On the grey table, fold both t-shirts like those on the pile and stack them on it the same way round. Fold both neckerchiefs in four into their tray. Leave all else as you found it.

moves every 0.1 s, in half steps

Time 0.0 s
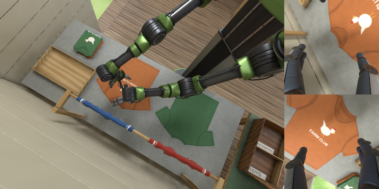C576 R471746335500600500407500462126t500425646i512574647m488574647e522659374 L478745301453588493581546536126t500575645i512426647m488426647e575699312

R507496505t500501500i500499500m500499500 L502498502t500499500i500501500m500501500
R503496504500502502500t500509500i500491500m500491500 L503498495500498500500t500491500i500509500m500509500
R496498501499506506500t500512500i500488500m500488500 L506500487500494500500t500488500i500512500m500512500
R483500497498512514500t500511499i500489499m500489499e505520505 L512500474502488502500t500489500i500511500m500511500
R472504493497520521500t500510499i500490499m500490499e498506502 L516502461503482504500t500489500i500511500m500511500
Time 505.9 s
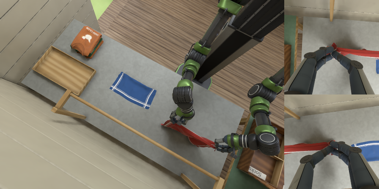C576 R556708264480593468414500551000t500495642i512505644m488506645e590696358 L616708228481593468414500551000t500508645i512497646m488497646e683695303

R537538563 L539538562504500497500
R537538563504500497500 L539538562
R535538561 L537538561504500497500
R534540557 L536542559
R534544555504500497500 L534544557504500497500
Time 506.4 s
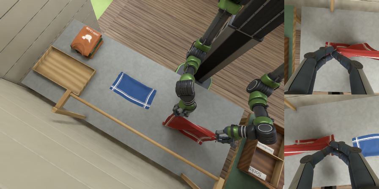C576 R564716276482593470414500551000t500495642i512505644m488506645e595703368 L624716241482594470414500551000t500508645i512497646m488497646e689702313

R534546555 L534546555
R534546555504500497500 L534546555504500497500
R532546555 L533546553
R532546555504500499500 L533546553504500497500
R532548555 L531546553
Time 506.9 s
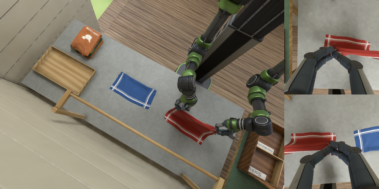C576 R570726286483594471414500551000t500495642i512505644m488505645e601709379 L630725251483594472414500551000t500508645i512497646m488497646e695709323

R531548553504500499500 L531546553
R531548553504500497500 L531548553504500499500
R531546553 L533548553
R531548553504500497500 L533548553504500497500
R531548553 L533546553
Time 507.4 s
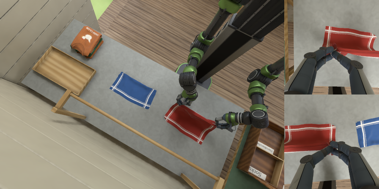C576 R576735296484595473414500551000t500495642i512505644m488505645e607713390 L636735261484595474414500551000t500508645i512497646m488497646e701713334

R531548553 L533546553504500497500
R531546553504500497500 L533546553
R534544555 L534546555504500497500
R534544555506500497500 L534544555504500497500
R531540553 L531540552504500497500
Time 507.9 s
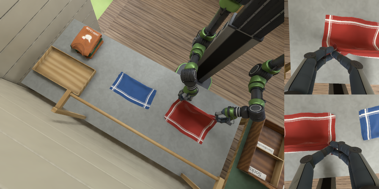C576 R582744306485596476414500551000t500495642i512505644m488505645e614715401 L642744271485596476414500551000t500508645i512497646m488497646e708715345

R528536548504500497500 L528536548504500497500
R523530541 L525530540504500497500
R520524533504500497500 L520522533
hold
L508506513
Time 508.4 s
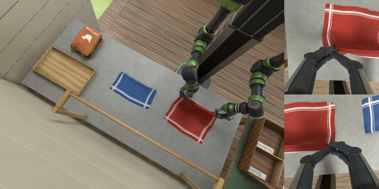C576 R586749313487597478414500551000t500495642i512505644m488505645e617716408 L646749277487596477414500551000t500508645i512497646m488497646e712716352

hold
hold
hold
R505500507 L505500505
R508500511 L508500509502500500500
R515500516 L515500514
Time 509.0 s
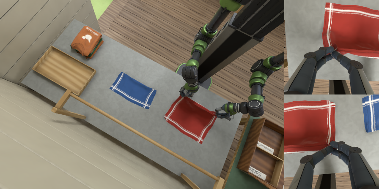C576 R587749314487597478414500551000t500495642i512505644m488505645e618716409 L646749278487597478414500551000t500508645i512497646m488497646e713716353

R519500519 L519500519
R524500524502500500500 L524500522502500498500
R527500528 L527500526
R527500530 L529502528502500498500
R529502529502500500500 L529502529
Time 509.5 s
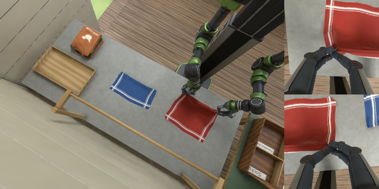C576 R591750318487597479414500551000t500495642i512505644m488505645e620716414 L651749283488597479414500552000t500508645i512497646m488497646e715716357

R529502529 L531502529502498500500
R529502529502500500500 L531502527504498499500
R527502528502500498500 L529502528
R527500526 L526502524502500498500
R522500521502500498500 L522500521502500498500
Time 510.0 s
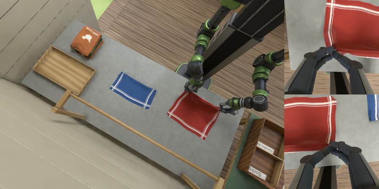C576 R597750323488597480414500551000t500495642i512505644m488505645e623715420 L656750288488597481414500551000t500508645i512497646m488497646e718715363

R517500517 L517500515
R510500512
L507500507
hold
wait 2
R497500494 L497500494
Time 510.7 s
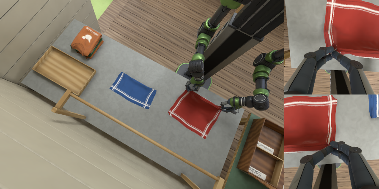C576 R598750325488597480414500551000t500495642i512505644m488505645e624715422 L658750289489598481414500551000t500508645i512497646m488497646e719715365

R491500485 L492500487
R483500472 L483502474
R477502461 L478504463
R472504452502500500500 L472506454
R469508447 L469508448
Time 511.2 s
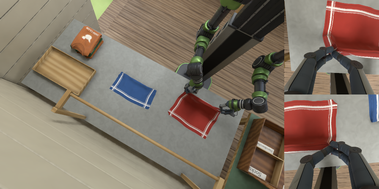C576 R596751321488597480414500551000t500495642i512505644m488505645e621715416 L655751285489598481414500551000t500508645i512497646m488497646e717716359

R466508445 L468508445498502500500
R467510447 L468510445
R467512449500502500500 L468512445
R467516449 L466516445500502500500
R469520448502502500500 L466520445
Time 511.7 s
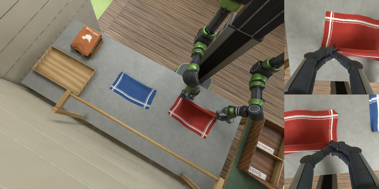C576 R589753309489598481414500552000t500495642i512505644m488505645e616716405 L648753273489597481414500552000t500508645i512497646m488497646e711716349

R469524448502502500500 L466522445502502500500
R469526450 L466526445
R470528454500502500500 L469528447502502498500
R473530458502504500500 L469530448502502498500
R475534462 L471532450502504498500
